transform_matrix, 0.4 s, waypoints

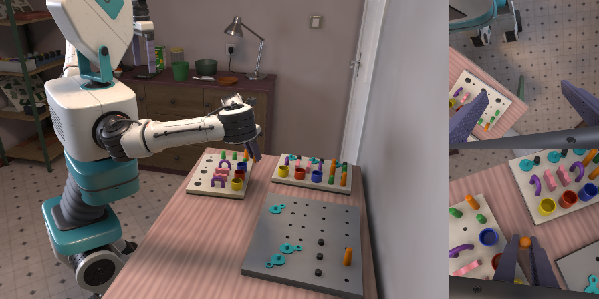R 546 -185 929, 45 6 -89, 14 -99 0, 19. L 309 209 1214, 0 0 -100, 0 100 0, 128. Camera -212 -1112 1555, 50 74 -45, 83 -56 0
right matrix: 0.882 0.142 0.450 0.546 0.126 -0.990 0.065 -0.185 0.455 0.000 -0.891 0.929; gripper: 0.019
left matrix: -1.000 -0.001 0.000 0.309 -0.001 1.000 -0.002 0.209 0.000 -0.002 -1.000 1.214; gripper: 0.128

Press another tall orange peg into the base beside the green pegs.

right matrix: 0.873 0.186 0.451 0.550 0.166 -0.983 0.084 -0.047 0.459 0.002 -0.889 0.916; gripper: 0.000
left matrix: -1.000 -0.002 0.000 0.309 -0.002 1.000 -0.003 0.209 0.000 -0.003 -1.000 1.214
